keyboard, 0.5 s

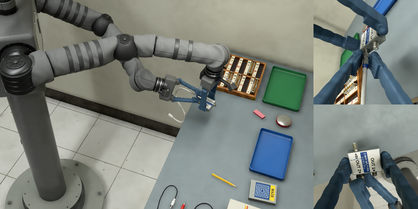R 230 1316 1219, -3 100 2, -56 0 -83, 54. L 205 1327 1254, 96 27 -10, -29 90 -33, 10. Camera 2241, 2 74 67, 100 -2 0

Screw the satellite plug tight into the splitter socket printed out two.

R> x10 L> a1 r1 i15 e1 l10 x3
